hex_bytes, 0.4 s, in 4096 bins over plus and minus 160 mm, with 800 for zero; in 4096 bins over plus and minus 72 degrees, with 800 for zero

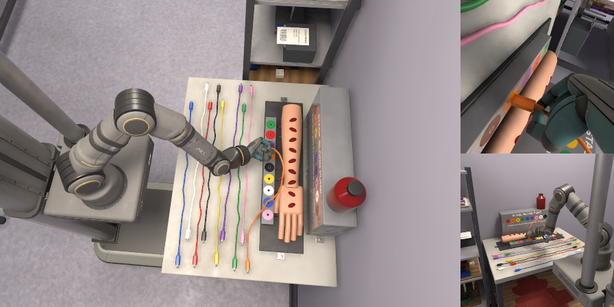R 136 1014 377, 86 47 -22, 26 -1 97, 0, tips 14 38 86, 16 44 91, 5 38 53. Base. Camera 1901, -1 94 35, 100 1 0

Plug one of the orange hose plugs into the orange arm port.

7D17F381E8017FA806FFF80C80A7F88008008008008027F3800800800
